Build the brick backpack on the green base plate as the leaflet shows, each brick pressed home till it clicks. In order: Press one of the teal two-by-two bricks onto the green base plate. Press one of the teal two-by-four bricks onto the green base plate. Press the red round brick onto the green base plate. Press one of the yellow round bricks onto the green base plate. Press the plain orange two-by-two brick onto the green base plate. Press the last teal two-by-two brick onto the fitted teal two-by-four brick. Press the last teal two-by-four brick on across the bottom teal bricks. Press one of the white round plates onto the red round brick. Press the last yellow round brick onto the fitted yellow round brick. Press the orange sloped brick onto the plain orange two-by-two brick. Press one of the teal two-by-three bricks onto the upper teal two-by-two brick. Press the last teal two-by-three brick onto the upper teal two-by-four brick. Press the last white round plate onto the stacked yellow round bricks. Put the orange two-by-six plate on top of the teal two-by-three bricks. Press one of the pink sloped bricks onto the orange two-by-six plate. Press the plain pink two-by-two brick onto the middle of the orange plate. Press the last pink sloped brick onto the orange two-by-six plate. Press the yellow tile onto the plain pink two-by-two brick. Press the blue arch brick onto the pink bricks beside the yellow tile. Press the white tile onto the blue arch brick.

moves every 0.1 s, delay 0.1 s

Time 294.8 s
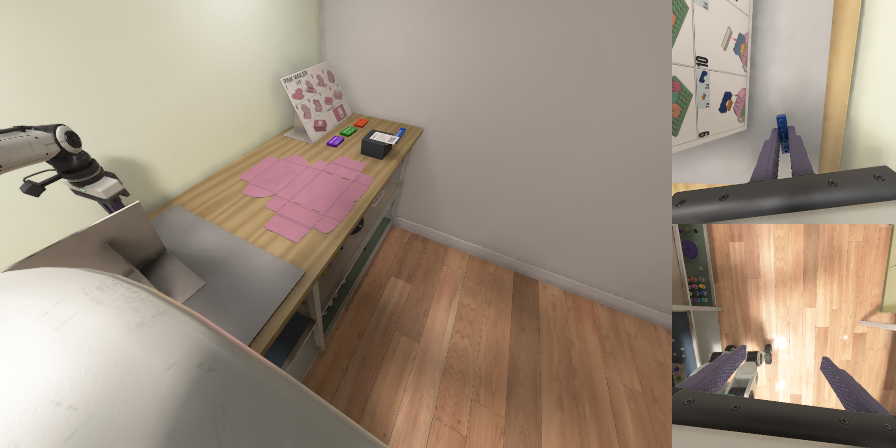C546 R611568242500600500577500437128e624529174 L357624365500600500407500537015e378538296 E530546

L516481501500518500500
L516481501500518500500
L516482501500517500500
L515484501499516500500
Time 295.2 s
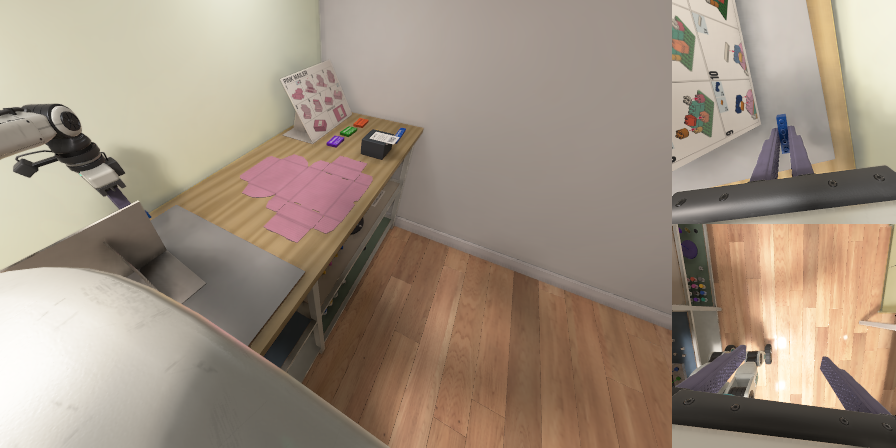C546 R611568242500600500577500437128e624529174 L364615365500600500421500561015e376536292 E530546

L511487501499513499500
L508491500500509499500
L504496500
L501499500500501500500
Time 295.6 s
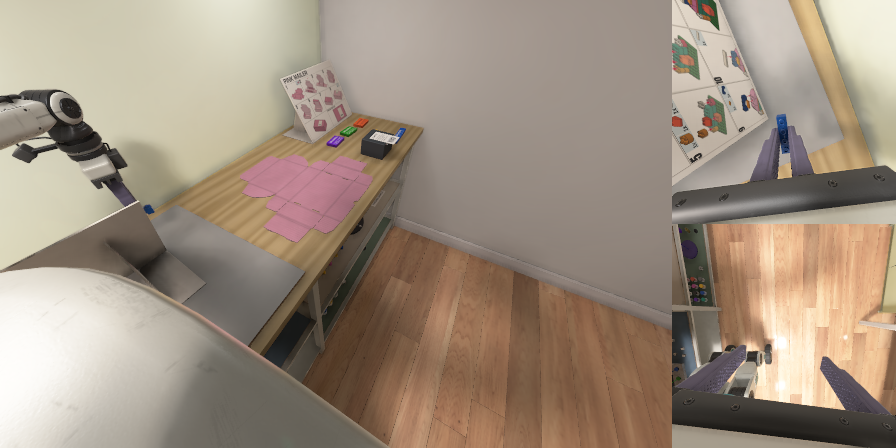C546 R611568242500600500577500437128e624529174 L368610365500600500432500574015e376535291 E530546

hold
hold
B499500500
B496500500
B490500500
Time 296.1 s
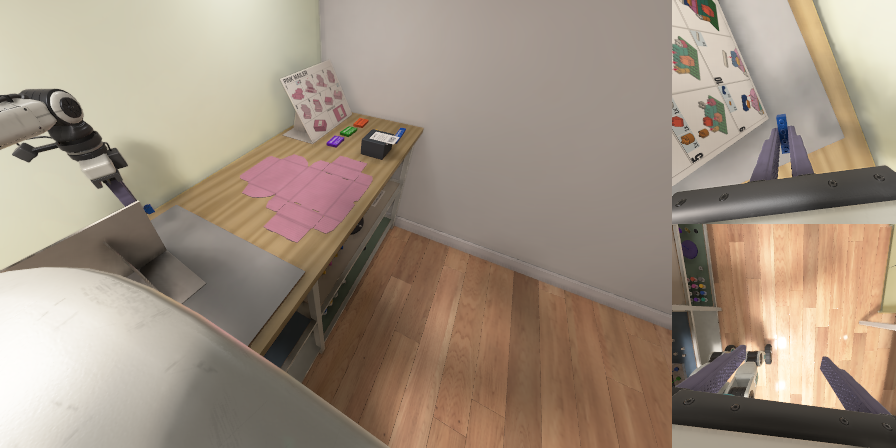C546 R611568242500600500577500437128e624529174 L369609365500600500433500574015e376535291 E530546

B482500500
B475500500
B468500500
B462500500
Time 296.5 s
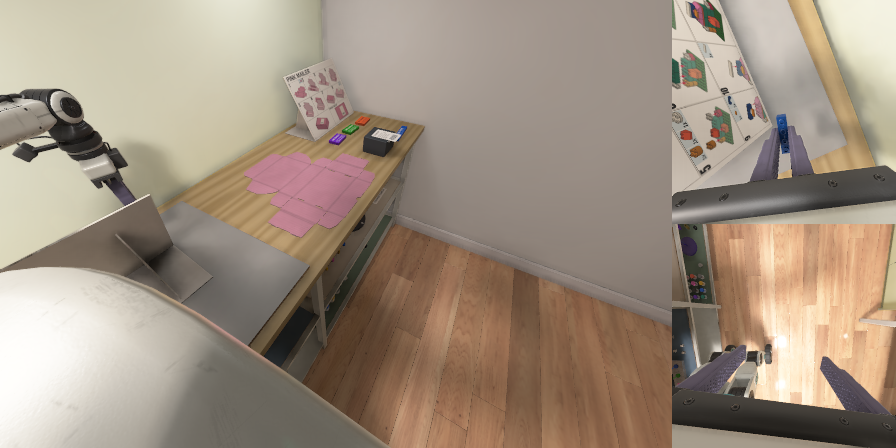C546 R611568242500600500577500437128e624529174 L369610365500600500433500574015e376535291 E530546

B456500500
B451500500
B446500500
B442500500
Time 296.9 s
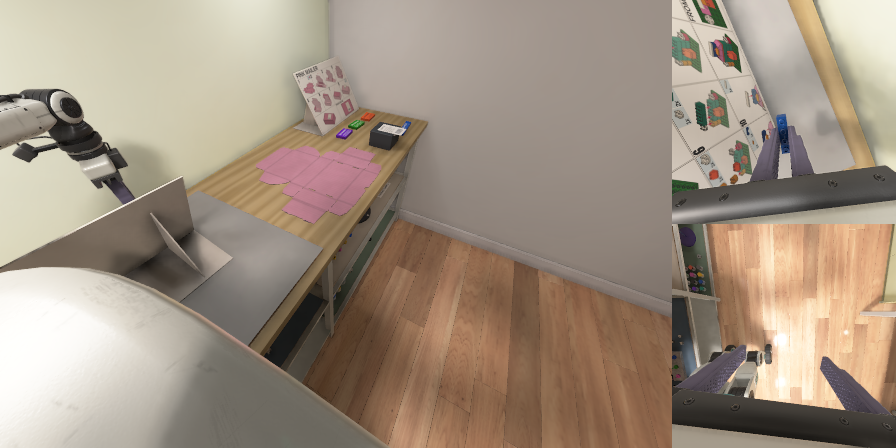C546 R611568242500600500577500437128e624529174 L369610365500600500433500574015e376535291 E530546

B438500500
B434500500
B432500500
B431500501
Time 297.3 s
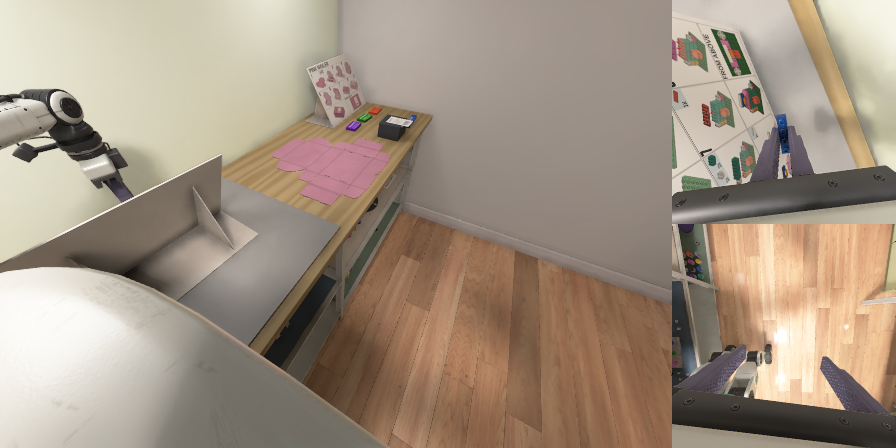C546 R611568242500600500577500437128e624529174 L369610365500600500433500574015e376535291 E530546

B430500501
B429500500
B430500500
B431500500
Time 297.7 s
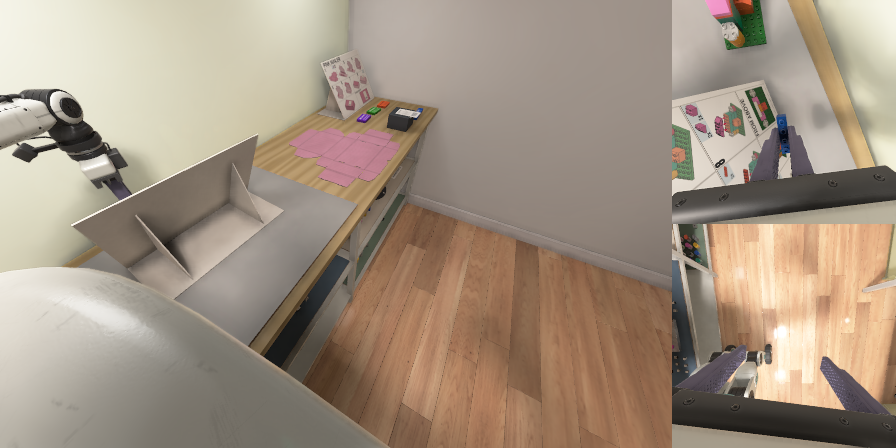C546 R611568242500600500577500437128e624529174 L369610365500600500433500574015e376535291 E530546

B433500500
B436500500
B440500500
B444500500
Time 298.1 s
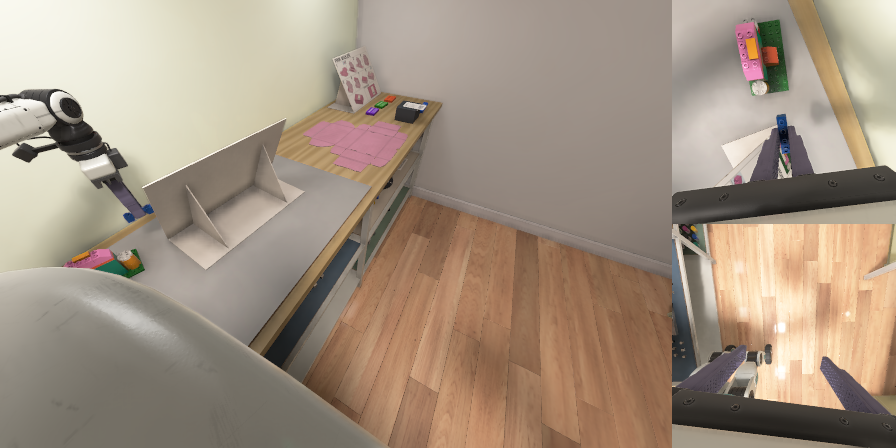C546 R611568242500600500577500437128e624529174 L369610366500600500433500574015e376535291 E530546

B448500500
B453500500
B459500500
B465500500
